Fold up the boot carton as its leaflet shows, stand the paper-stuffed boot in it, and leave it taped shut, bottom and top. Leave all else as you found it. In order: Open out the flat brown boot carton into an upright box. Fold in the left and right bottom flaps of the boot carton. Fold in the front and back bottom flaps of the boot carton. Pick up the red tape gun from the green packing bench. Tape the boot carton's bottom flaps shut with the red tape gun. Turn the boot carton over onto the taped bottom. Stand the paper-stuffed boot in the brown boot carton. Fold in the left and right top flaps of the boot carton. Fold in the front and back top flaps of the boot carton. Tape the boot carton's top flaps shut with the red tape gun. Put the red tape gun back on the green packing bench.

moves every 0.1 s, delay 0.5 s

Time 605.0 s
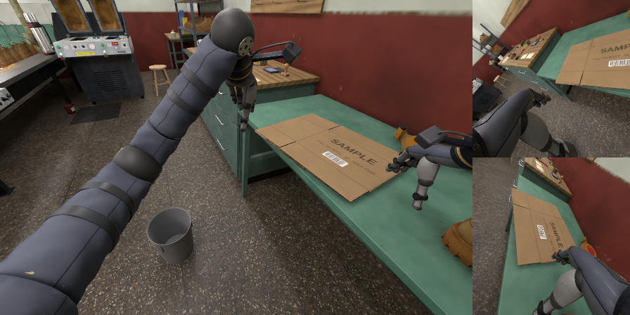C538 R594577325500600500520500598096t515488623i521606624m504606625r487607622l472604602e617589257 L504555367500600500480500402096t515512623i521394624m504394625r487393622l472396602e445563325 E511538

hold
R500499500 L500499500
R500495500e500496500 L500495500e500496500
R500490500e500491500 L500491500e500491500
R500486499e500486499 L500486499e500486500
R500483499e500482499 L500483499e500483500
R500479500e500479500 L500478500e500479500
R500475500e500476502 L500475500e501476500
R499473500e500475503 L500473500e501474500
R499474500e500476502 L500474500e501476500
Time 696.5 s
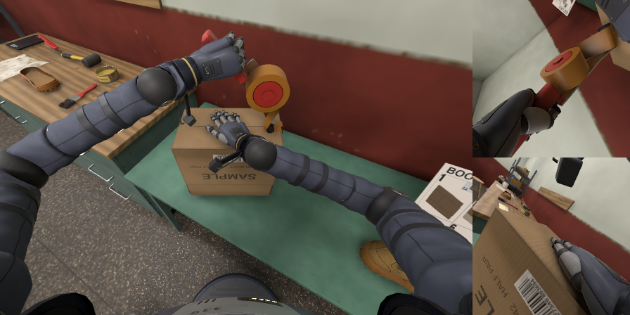C552 R488613354482591538461458582030t555604575i526643598m504654602r483645598l460622585e581600293 L495550373530500595407520530000t539430603i519468584m506469576r490466576l482473572e392573299 E500552

R501499449i501503497e501511489 L489504500
R500505455i501505495e500512487 L486504500
R500511466i501505495e500512487 L483504501
R500515480i501504496e502509489 L477504501
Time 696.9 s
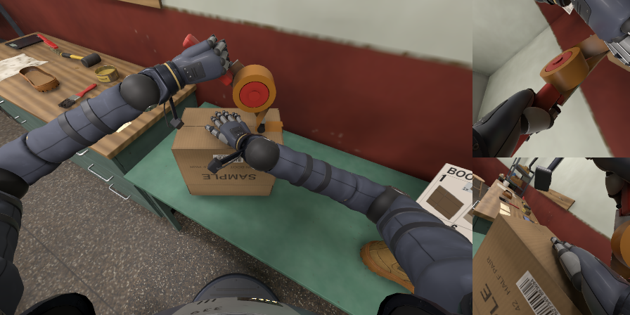C552 R488611349483592536461460583026t555604575i525638603m504652604r483644598l460622585e582600292 L487551373531499595408524530000t539430603i519468584m506469576r490466576l482473572e385573293 E500552

R500516492i501502497 L471505501
R500512498r500499501 L465505501500500503500
Ri501499501r500499502l500499501 L462506501500500502500
Rm500497503l500499501 L460506502
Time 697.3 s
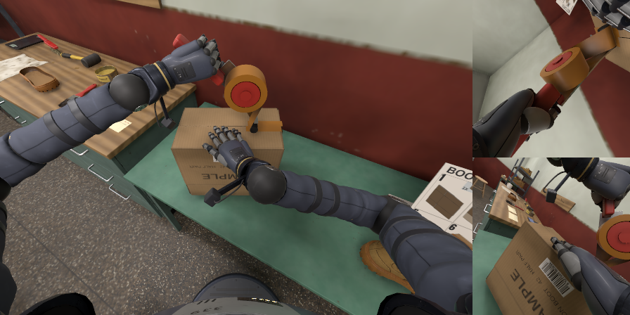C552 R488611330483592536461460583028t555604575i526641600m504653602r483644597l460622585e583604289 L481551373530499595408524530000t539430603i519468584m506469576r490466576l482473572e381570290 E500552

Ri502499501m500496504 L461506502500500502500
Ri502498502r500497504 L461506502
Rm501496505l500500501 L461506501500500502500
Ri502498501m501496504 L460506502
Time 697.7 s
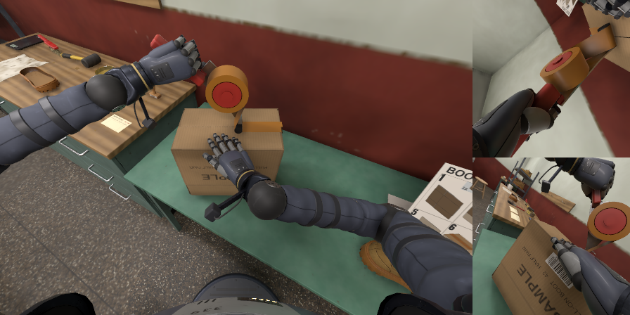C552 R488614326482591538461458582032t555604575i526645595m504656599r483646595l460623584e583607285 L468551373531499595408524530000t539430603i519468584m506469576r490466576l482473572e373562284 E500552

Ri502497502m501496505r499496504 L460506502
Ri502498500m500495505 L460506502501499502500
Ri502498501m500496505r499496504 L461506502
Ri502499499m500495506r499496505 L461506502500500502500
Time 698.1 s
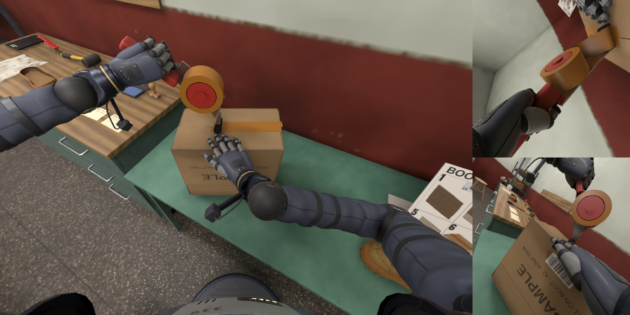C552 R488614326482591538461458582032t555604575i526645595m504655599r483647595l460623584e584607285 L452551373531499595408526530000t539430603i519468584m506469576r490466576l482473572e366554274 E500552

R500507500i502499499m501495506l500499501 L461506502
Rm501494507r500495506 L464507502500500501500
Ri500498501m501493508 L467509502500499499500
Ri499498502 L467510502501499492500
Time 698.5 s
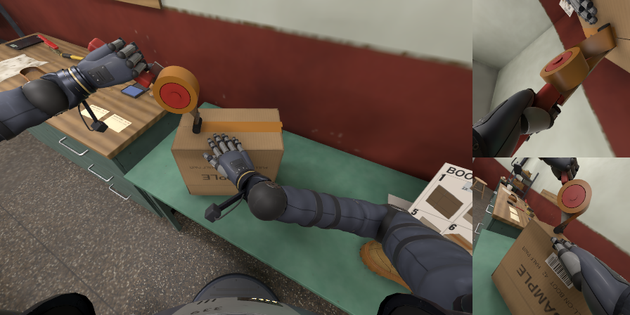C552 R488614326482591538461458582031t555604575i527645595m504655599r482646595l460623585e584607285 L436552373530498595409528530000t539430603i519468584m506469576r490466576l482473572e362551266 E500552

R500507500i499498503m501492509 L467509502501500486500
Ri499498503r500495506l500499502 L478501502501500488500r500499497
Ri499498504r500494506 Lr500499498
Rm501492509l501499501 L500498501r500498498
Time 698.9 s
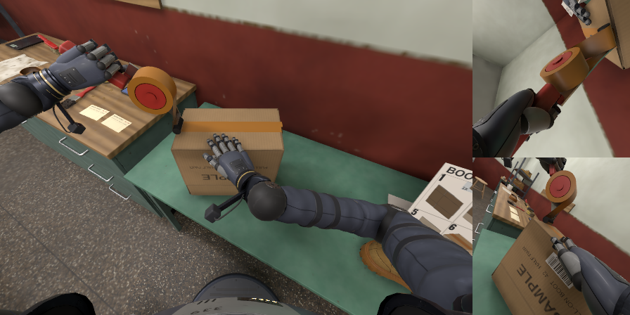C552 R488614326482591538461458582031t555604575i529645593m504656599r482647596l460623585e584607285 L420553373531497595410531530000t539430603i519468584m506469576r490466576l482473572e361551261 E500552

Ri499498504l501500500 L501499501499499499500
Rr501494506l501499501 L500500501499499498500l502501494
Ri499497504m502492509l500500499 Lr500498498
Ri499497504m502492508
